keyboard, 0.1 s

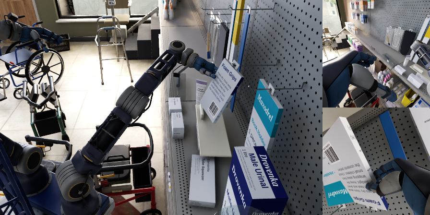R 215 532 953, 39 -7 -92, 82 49 31, 9, tips 13 27 104, 17 49 105, 3 48 105, -11 45 103. L -409 394 967, 78 61 -14, -20 2 -98, 81, tips 13 10 103, 18 -89 104, 3 -89 105, -11 -90 102. Camera 837, -1 58 82, 100 1 0

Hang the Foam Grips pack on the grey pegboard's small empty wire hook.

R> d7 f2 l2 x9
